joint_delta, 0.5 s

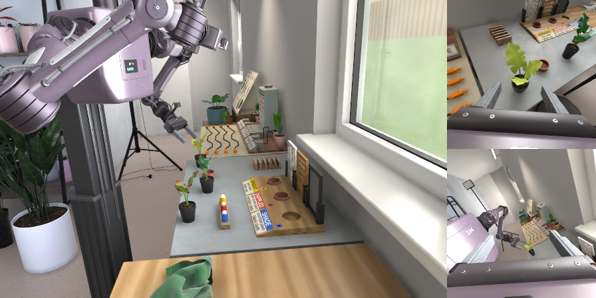R joints 40 58 -17 112 -61 56 -97, 405 -104 562, -21 97 -7, 91 17 -38, 110. L joints 17 88 -143 104 84 9 -114, 105 426 137, 75 -20 -63, -26 -97 0, 78. Torso joints 939. Base. Camera 700 -907 522, -29 91 -30, 96 29 -5

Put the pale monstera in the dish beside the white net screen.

R499500500500500500499500 L249470766463492490505500 T501 B500500500
